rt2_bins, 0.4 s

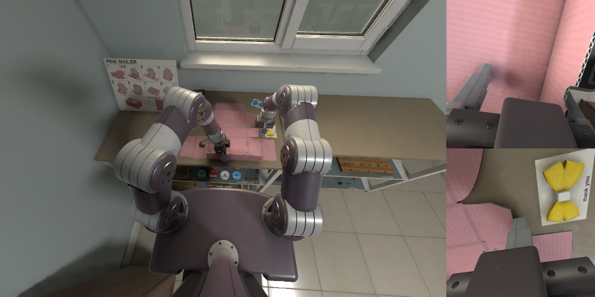R 536 -195 28, 2 0 -100, -1 -100 0, 0. L 397 9 16, 3 -26 -96, -100 0 -3, 85. Base. Camera 5 2 751, 49 3 -87, 5 -100 0

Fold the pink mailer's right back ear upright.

0 128 124 120 128 128 128 254 128 128 128 128 128 128 24 128 128 128
